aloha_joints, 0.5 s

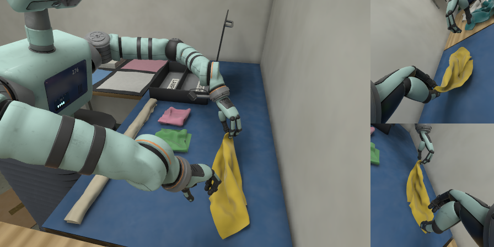R joints 130 69 -135 96 -36 18 141, 614 -215 107, 7 7 -99, 74 66 10, 32, tips 12 17 105, 18 61 106, 3 62 105. L joints 90 46 -67 84 83 -52 35, 661 29 102, 15 -13 -98, -73 65 -20, 0, tips 13 -35 104, 18 -46 105, 3 -44 104. Torso joints 157. Base. Camera 662 -528 527, -21 79 -58, 97 25 0
[1.570, 0.803, -1.165, 1.467, 1.452, -0.904, 0.610, 0.00, 0.013, -0.035, 0.104, 0.018, -0.046, 0.105, 0.003, -0.044, 0.104, 2.277, 1.198, -2.352, 1.677, -0.631, 0.318, 2.466, 0.39, 0.012, 0.017, 0.105, 0.018, 0.061, 0.106, 0.003, 0.062, 0.105, 0.157, 0.000, 0.000, 0.000]

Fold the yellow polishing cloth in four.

[1.572, 0.800, -1.165, 1.463, 1.453, -0.905, 0.609, 0.00, 0.014, -0.046, 0.100, 0.017, -0.037, 0.101, 0.003, -0.043, 0.104, 2.250, 1.218, -2.303, 1.679, -0.740, 0.338, 2.545, 0.40, 0.013, 0.017, 0.105, 0.018, 0.060, 0.106, 0.003, 0.062, 0.105, 0.156, 0.000, 0.000, 0.000]
